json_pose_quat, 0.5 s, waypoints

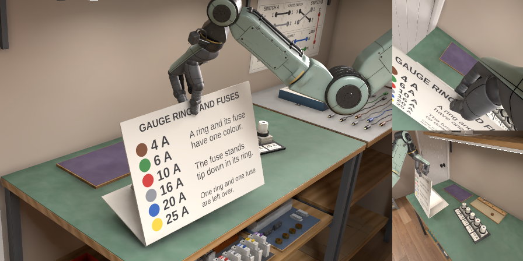R 645 -274 298, -11 23 -97, 41 -88 -26, 0, tips 19 45 148, 24 61 149, 7 60 149, -13 51 68. Base. Camera 1094 805 723, -37 -85 -38, -93 37 8
{"arm": {"position": [0.645, -0.274, 0.298], "rotation": [0.127, -0.968, -0.215, 0.026], "gripper": 0.000, "thumb": [0.019, 0.045, 0.148], "index": [0.024, 0.061, 0.149], "middle": [0.007, 0.060, 0.149], "ring": [-0.013, 0.051, 0.068]}, "base": [0.000, 0.000, 0.000]}

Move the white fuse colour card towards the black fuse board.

{"arm": {"position": [0.644, -0.312, 0.265], "rotation": [0.129, -0.976, -0.176, 0.026], "thumb": [0.028, 0.079, 0.132], "index": [0.026, 0.044, 0.141], "middle": [0.006, 0.044, 0.139], "ring": [-0.013, 0.052, 0.068]}}
